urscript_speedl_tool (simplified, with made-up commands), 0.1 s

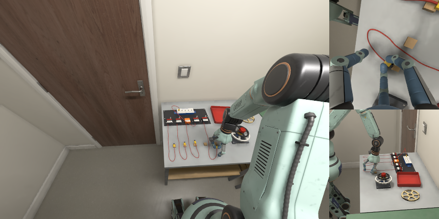R 330 668 289, -3 97 -22, 13 22 97, 33, tips 0 -48 147, 11 6 147, -10 5 146. Base. Camera 688, 0 74 68, 100 0 0

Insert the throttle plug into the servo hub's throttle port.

speedl(in_tool([-0.010, -0.010, 0.001, 0.58, -0.12, -0.41]), a=5)
rq_move(224)
set_thumb([0.000, 0.000, 0.000])
set_index([0.000, 0.000, 0.000])
set_middle([0.000, 0.000, 0.000])
set_base([0.000, 0.000, 0.00])
